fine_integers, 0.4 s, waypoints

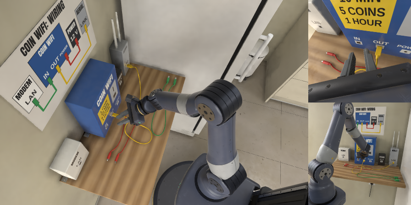R 549 13 97, 57 52 -64, 70 -71 4, 23. Camera 232 288 988, 23 -43 -87, -84 -53 4
54932,1270,9712,-24057,-10062,-11501,2298

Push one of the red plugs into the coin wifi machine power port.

51519,6056,8473,-19969,-15154,-9239,2298
